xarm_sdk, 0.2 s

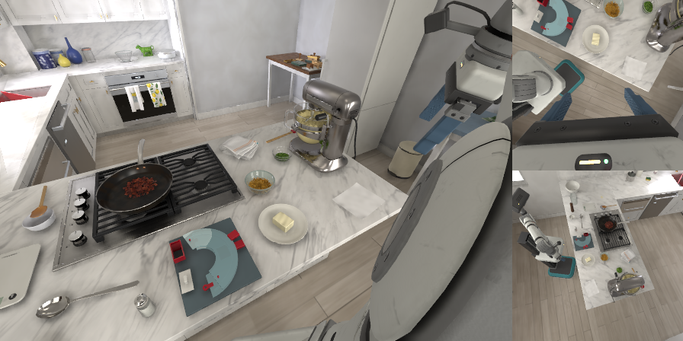R 320 -204 549, 23 8 -97, 78 -62 13, 100. Base. Head -7 39. Camera 9 139 736, 77 -9 -63, -12 -99 0
arm.set_servo_cartesian([319.9, -204.4, 548.6, 172.3, -11.8, 53.0])
arm.set_gripper_position(773)
base.move(0.0, 0.0, 0.0)
head.move(-6.9, 39.0)

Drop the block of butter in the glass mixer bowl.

arm.set_servo_cartesian([328.0, -214.4, 519.4, 173.9, -5.9, 60.2])
